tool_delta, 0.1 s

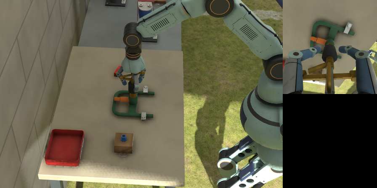R -15 1296 1456, 1 100 0, 97 -1 -26, 55, tips 0 -36 145, 30 18 146, -30 18 146. Base. Camera 2265, 1 68 73, 100 -1 0

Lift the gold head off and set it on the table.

R500500499500500500508t500496500i504502500m496502501 B500500500
